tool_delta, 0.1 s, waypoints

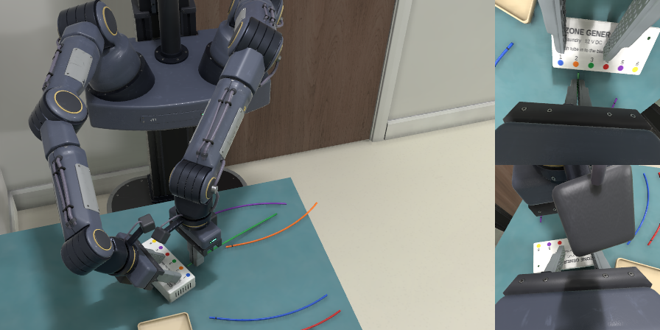R -141 1142 873, 54 74 41, 61 0 -79, 49. L -83 1167 918, 0 100 0, -66 0 75, 3. Camera 1193, 1 70 72, 100 -2 0

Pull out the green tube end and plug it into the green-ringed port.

R496499505500499501501 L502515500500500500497
